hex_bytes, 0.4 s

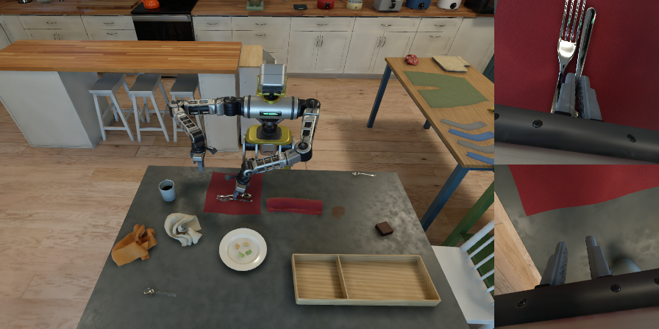R -254 1069 1138, 0 100 0, -6 0 -100, 26. L -76 1189 1045, -34 94 2, 6 0 100, 6. Base. Camera 1210, -1 68 73, 100 1 0

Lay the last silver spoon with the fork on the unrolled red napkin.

800800800800800800C317FD7FD801800800800CEA800800800
